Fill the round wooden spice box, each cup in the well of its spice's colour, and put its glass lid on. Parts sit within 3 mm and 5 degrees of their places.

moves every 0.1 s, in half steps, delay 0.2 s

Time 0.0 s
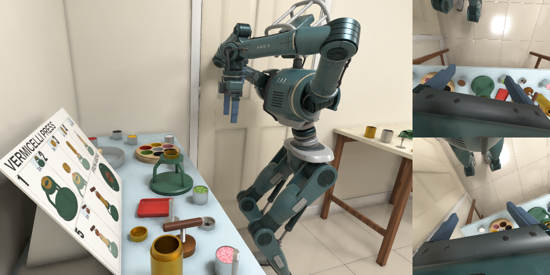C518 R539523533500600499513499401110e522497602 L523548457500600500513500401110e586484416

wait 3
R500502500e498496503 L500502500e498492499
Re495492504 Le497486498
Re495488504 Le495482496
Re495488504 Le494482495
Re494486505 Le492478497
Re494484505 Le492474497
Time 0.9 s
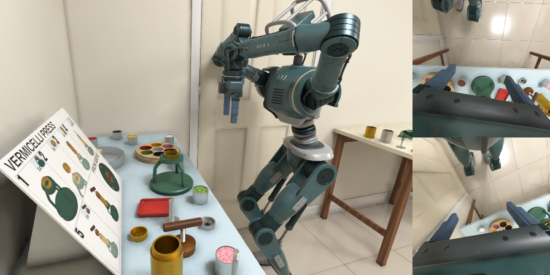C518 R539523533500600499512499401110e521494602 L523548457500600500513500401110e585481415

Re494482505 Le490472497
Re494480505 Le490470497
Re494480505 Le488470496
Re494480505 Le487468497
Re494480505 Le487468497
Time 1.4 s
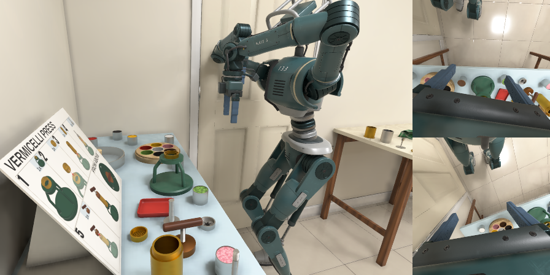C518 R539523533500600499513499401110e519490604 L523548457500600500513500401110e582473414

Re494480505 Le486468499
hold
hold
hold
hold
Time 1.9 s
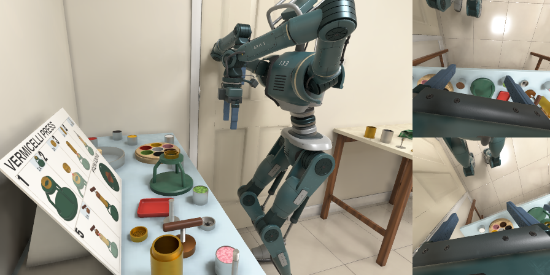C518 R539523533500600499513499401110e519488604 L523553456500600500513500401110e580472414

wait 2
B502503503
B505507509
B509511515
B513516520
B516520525
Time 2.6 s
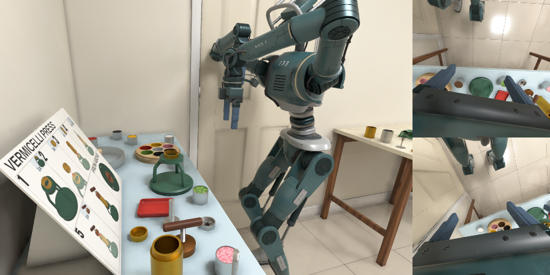C518 R537523527500600499516499401110e515488599 L523553450500600500517500401110e581472410

B518523530
B521527534
B523530537
B525533540
B526535543
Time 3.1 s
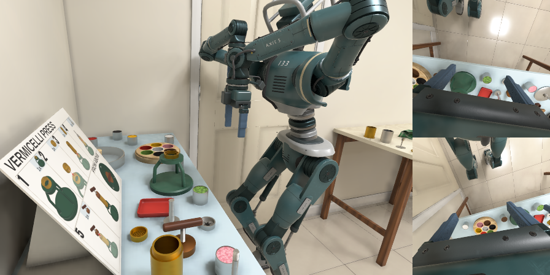C518 R530523504500600499527499404110e500488571 L525553426500600500528500404110e588472392

B527536546
B528537547
B528537547
B528537546
B528537546
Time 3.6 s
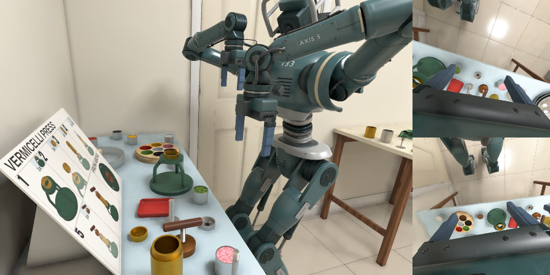C518 R525523467501600499544499410110e483488528 L534553390500600500544500410110e602472368

B527536545
B525534542
B524531539
B522528536
B520525532
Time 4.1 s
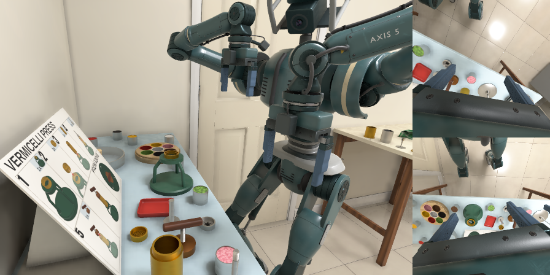C518 R526523429501600500559499420110e475488484 L550553354500600500560500420110e619472347

B517522528
B514518523
B511514518
B508509512
B504505506
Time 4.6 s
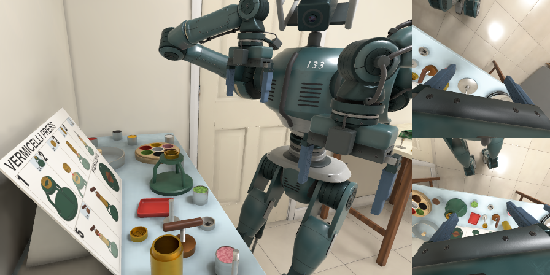C518 R530523411501600500566499425110e473488458 L560553339500600500567500426110e631472336

hold
hold
hold
hold
hold
